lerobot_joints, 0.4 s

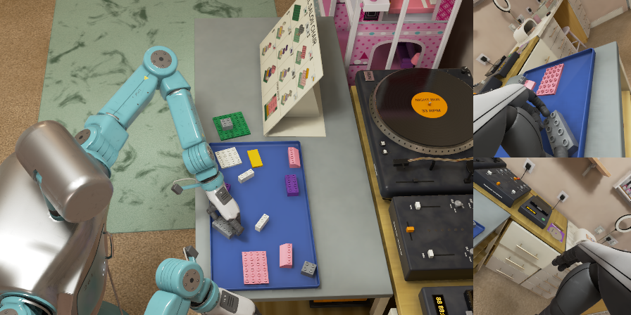R joints 119 37 -73 112 -106 99 -109, 532 -131 250, 0 0 -100, 100 0 0, 96, tips 15 -12 123, 21 106 124, 4 106 125. L joints -45 104 43 138 56 -43 44, 437 246 22, -1 0 -100, -86 51 0, 34, tips 15 -13 109, 15 -81 111, 6 -44 74. Torso joints 180. Base. Camera 614 -685 1500, -10 62 -78, 98 18 2
{"right_j1.pos": 118.8, "right_j2.pos": 36.7, "right_j3.pos": -73.5, "right_j4.pos": 111.9, "right_j5.pos": -105.9, "right_j6.pos": 98.8, "right_j7.pos": -108.7, "right_grip.pos": 100, "right_thumb_x.pos": 15.0, "right_thumb_y.pos": -12.0, "right_thumb_z.pos": 123.1, "right_index_x.pos": 21.2, "right_index_y.pos": 105.6, "right_index_z.pos": 124.3, "right_middle_x.pos": 4.0, "right_middle_y.pos": 106.3, "right_middle_z.pos": 125.3, "left_j1.pos": -45.3, "left_j2.pos": 104.2, "left_j3.pos": 42.6, "left_j4.pos": 137.7, "left_j5.pos": 55.5, "left_j6.pos": -42.6, "left_j7.pos": 44.5, "left_grip.pos": 36, "left_thumb_x.pos": 15.2, "left_thumb_y.pos": -13.0, "left_thumb_z.pos": 109.2, "left_index_x.pos": 15.3, "left_index_y.pos": -80.7, "left_index_z.pos": 110.5, "left_middle_x.pos": 6.2, "left_middle_y.pos": -43.9, "left_middle_z.pos": 74.0, "t1.pos": 179.5, "forward.pos": 0.0, "left.pos": 0.0, "turn_left.pos": 0.0}

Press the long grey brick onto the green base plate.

{"right_j1.pos": 118.8, "right_j2.pos": 36.7, "right_j3.pos": -73.5, "right_j4.pos": 111.8, "right_j5.pos": -105.9, "right_j6.pos": 98.8, "right_j7.pos": -108.7, "right_grip.pos": 100, "right_thumb_x.pos": 15.0, "right_thumb_y.pos": -12.0, "right_thumb_z.pos": 123.1, "right_index_x.pos": 21.2, "right_index_y.pos": 105.6, "right_index_z.pos": 124.3, "right_middle_x.pos": 4.0, "right_middle_y.pos": 106.3, "right_middle_z.pos": 125.3, "left_j1.pos": -45.7, "left_j2.pos": 104.3, "left_j3.pos": 42.5, "left_j4.pos": 137.7, "left_j5.pos": 55.0, "left_j6.pos": -42.3, "left_j7.pos": 44.8, "left_grip.pos": 30, "left_thumb_x.pos": 15.1, "left_thumb_y.pos": -16.1, "left_thumb_z.pos": 107.7, "left_index_x.pos": 15.1, "left_index_y.pos": -77.2, "left_index_z.pos": 109.6, "left_middle_x.pos": 6.2, "left_middle_y.pos": -43.9, "left_middle_z.pos": 73.9, "t1.pos": 179.5, "forward.pos": 0.0, "left.pos": -0.1, "turn_left.pos": 0.0}
